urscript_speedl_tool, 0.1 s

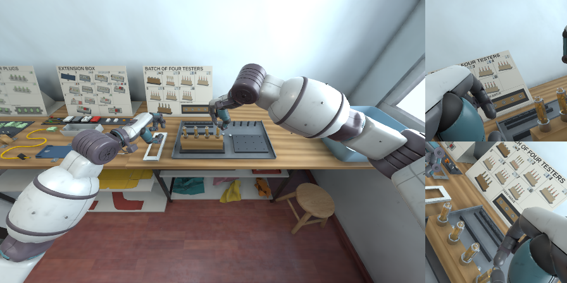R 26 391 491, -1 100 1, -49 -1 87, 0, tips 24 41 134, 27 68 136, 9 56 78. L -218 411 472, 40 80 45, -7 51 -85, 10, tips 24 -36 133, 26 -80 135, 9 -54 92. Base. Head 0 45. Camera 546, 0 71 71, 100 0 0

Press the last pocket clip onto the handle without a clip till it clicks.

speedl(in_tool([-0.005, 0.009, 0.003, 0.00, 0.00, 0.00]), a=5) # right
rq_move(255) # right
set_thumb([0.000, 0.000, 0.000]) # right
set_index([0.000, 0.000, 0.000]) # right
set_middle([0.000, 0.000, 0.000]) # right
speedl(in_tool([0.000, 0.000, 0.000, 0.00, 0.00, 0.00]), a=5) # left
rq_move(233) # left
set_thumb([0.000, 0.000, 0.000]) # left
set_index([0.000, 0.000, 0.000]) # left
set_middle([0.000, 0.000, 0.000]) # left
set_base([0.000, 0.000, 0.00])
set_head([0.00, 0.00])
